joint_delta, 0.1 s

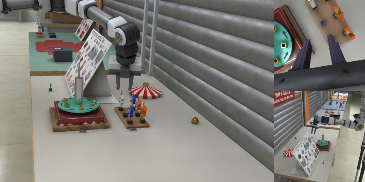R joints -20 100 105 86 94 94 41, 798 -124 150, 11 40 -91, 96 -28 0, 32. Torso joints 678. Base. Camera 496 -1213 509, 29 90 -31, 96 -28 7

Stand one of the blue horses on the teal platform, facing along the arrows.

R587453521356489518428500 B500500500
